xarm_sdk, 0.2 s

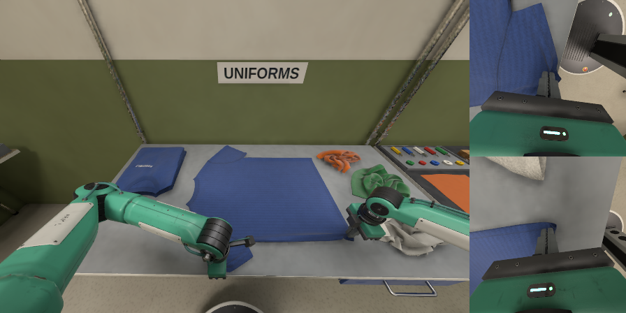R 407 -442 827, 0 0 -100, -100 0 0, 2. L 306 46 828, 0 0 -100, -100 0 0, 2. Base. Head 0 40. Camera 139 -2 1435, 76 0 -64, 0 -100 0
right.set_servo_cartesian([407.2, -442.5, 826.6, 180.0, 0.0, -89.9])
right.set_gripper_position(14)
left.set_servo_cartesian([306.1, 45.7, 828.1, -179.9, -0.2, -89.9])
left.set_gripper_position(17)
base.move(0.0, 0.0, 0.0)
head.move(0.0, 39.9)

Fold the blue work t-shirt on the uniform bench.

right.set_servo_cartesian([385.4, -442.7, 830.5, 179.8, 0.0, -89.9])
right.set_gripper_position(0)
left.set_servo_cartesian([284.8, 45.4, 831.7, -180.0, -0.1, -90.0])
left.set_gripper_position(0)
base.move(0.1, 0.0, 0.0)
